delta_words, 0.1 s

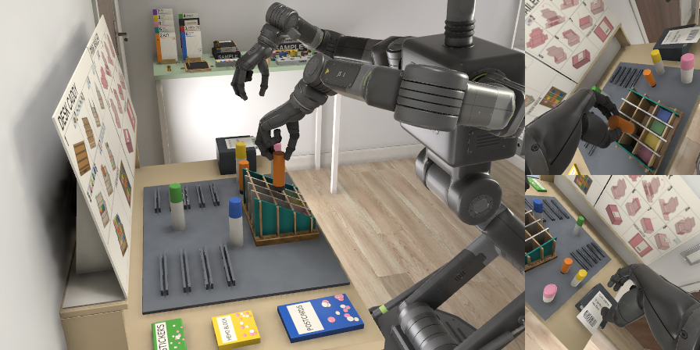R -36 437 1430, 1 100 0, -90 1 -44, 40, tips 15 19 124, 24 74 126, 6 74 125, -10 40 66, -22 39 60. L 28 478 1094, 0 100 0, 95 0 -32, 20, tips 15 -28 124, 24 -63 125, 5 -63 125, -10 -43 56, -22 -42 51. Base. Camera 676, -1 44 90, 100 2 0

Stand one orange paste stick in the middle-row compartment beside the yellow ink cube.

R right 0 open 1t500500500i500500500m500500500r500500500l501499500 L right 1 down 1 close 15t502477493i497510497m500511496r500500500l500500500 B500500500
